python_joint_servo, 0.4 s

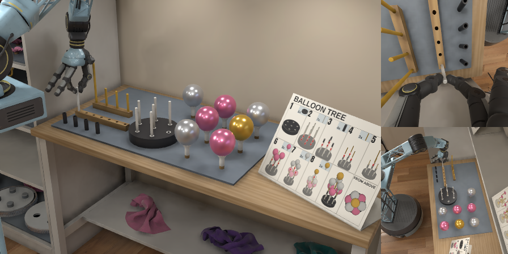R joints -6 59 39 96 -42 47 -117, 624 382 137, -10 0 -99, -99 0 10, 4, tips 0 -14 175, 30 118 163, 0 13 177, -30 120 161. Torso joints 611. Camera -535 -1323 910, 67 61 -43, 68 -74 0
arm.servo_j([-0.106, 1.022, 0.675, 1.670, -0.730, 0.815, -2.037])
arm.gripper.move(0.004)
arm.move_thumb(0.000, -0.014, 0.175)
arm.move_index(0.030, 0.118, 0.163)
arm.move_middle(0.000, 0.013, 0.177)
arm.move_ring(-0.030, 0.120, 0.161)
torso.move(0.611)

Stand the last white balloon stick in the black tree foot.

arm.servo_j([-0.072, 0.957, 0.708, 1.691, -0.689, 0.856, -2.042])
arm.gripper.move(0.000)
arm.move_thumb(0.000, 0.006, 0.166)
arm.move_index(0.030, 0.109, 0.169)
arm.move_middle(0.000, -0.018, 0.161)
arm.move_ring(-0.030, 0.108, 0.169)
